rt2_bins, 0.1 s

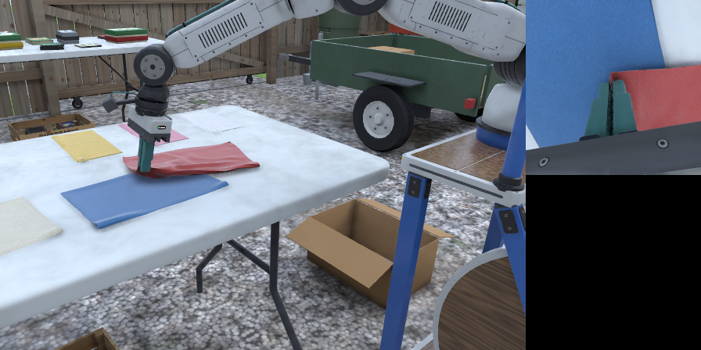R 710 679 785, 8 17 -98, 100 -1 8, 3. Camera -160 1045 1159, 71 -58 -40, -62 -78 2

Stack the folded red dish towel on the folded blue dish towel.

0 123 143 128 132 125 129 254
